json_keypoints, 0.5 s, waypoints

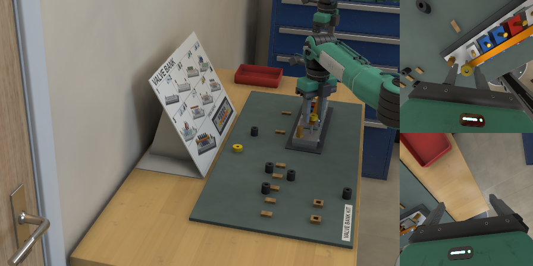R 704 -51 151, 0 0 -100, 0 -100 0, 110. L 520 401 95, 0 0 -100, -44 -90 0, 40. Base. Camera -92 1880 837, 50 -74 -46, -82 -57 2
{"right": {"points": [703.9, -50.5, 271.3, 703.6, 14.2, 151.2, 703.6, -115.8, 151.5]}, "left": {"points": [520.3, 400.8, 215.4, 506.8, 373.8, 95.4, 533.1, 427.7, 95.3]}, "base": [0.0, 0.0, 0.000]}

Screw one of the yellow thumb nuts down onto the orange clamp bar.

{"right": {"points": [703.8, -50.5, 271.5, 703.6, 14.3, 151.4, 703.6, -115.7, 151.5]}, "left": {"points": [520.0, 400.5, 215.9, 533.2, 373.4, 95.9, 506.9, 427.3, 95.9]}}
